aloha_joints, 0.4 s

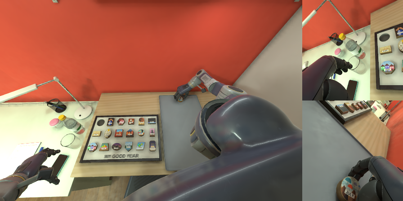R joints 69 69 -94 30 119 -84 -117, 428 -517 25, 1 2 -100, 33 95 2, 49, tips 15 14 124, 24 77 126, 6 77 125, -10 40 66, -21 39 60. L joints 107 62 -99 141 46 -75 33, 330 272 187, 0 0 -100, -100 0 0, 96, tips 15 12 123, 21 -106 124, 4 -106 125, -13 -107 122, -28 -104 102. Torso joints 639. Base. Head -31 52. Camera 97 -39 673, 53 -31 -79, -51 -86 0
[1.863, 1.078, -1.723, 2.464, 0.795, -1.306, 0.572, 1.00, 0.015, 0.012, 0.123, 0.021, -0.106, 0.124, 0.004, -0.106, 0.125, -0.013, -0.107, 0.122, -0.028, -0.104, 0.102, 1.200, 1.200, -1.643, 0.520, 2.076, -1.470, -2.034, 0.51, 0.015, 0.014, 0.124, 0.024, 0.077, 0.126, 0.006, 0.077, 0.125, -0.010, 0.040, 0.066, -0.021, 0.039, 0.060, 0.639, 0.000, 0.000, 0.000, -0.534, 0.906]

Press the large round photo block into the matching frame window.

[1.864, 1.078, -1.723, 2.464, 0.796, -1.305, 0.571, 1.00, 0.015, 0.012, 0.123, 0.021, -0.106, 0.124, 0.004, -0.106, 0.125, -0.013, -0.107, 0.122, -0.028, -0.104, 0.102, 1.251, 1.237, -1.630, 0.634, 2.064, -1.474, -1.949, 0.32, 0.018, 0.047, 0.116, 0.022, 0.061, 0.122, 0.006, 0.062, 0.121, -0.010, 0.040, 0.063, -0.021, 0.039, 0.057, 0.639, 0.000, 0.000, 0.000, -0.533, 0.906]
